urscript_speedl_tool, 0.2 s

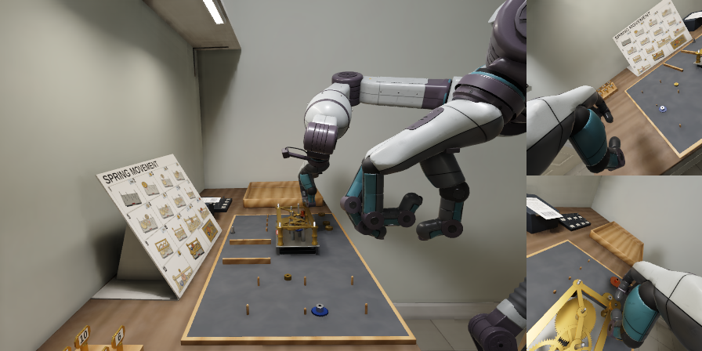R 137 269 1000, 1 100 -1, -1 1 100, 7, tips 21 39 132, 27 76 135, 9 56 79. L 166 147 374, 0 100 0, 99 0 -11, 19, tips 24 -31 133, 25 -86 135, 8 -54 93. Base. Camera 357, 0 16 99, 100 3 0

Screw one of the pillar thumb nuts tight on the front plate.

speedl(in_tool([0.000, 0.002, 0.000, 0.00, 0.00, 0.43]), a=5) # right
rq_move(255) # right
set_thumb([0.000, 0.000, 0.000]) # right
set_index([0.000, 0.000, 0.000]) # right
set_middle([0.000, 0.000, 0.000]) # right
speedl(in_tool([0.000, 0.000, 0.000, 0.00, 0.00, 0.00]), a=5) # left
rq_move(215) # left
set_thumb([0.000, 0.000, 0.000]) # left
set_index([0.000, 0.000, 0.000]) # left
set_middle([0.000, 0.000, 0.000]) # left
set_base([0.000, 0.000, 0.00])
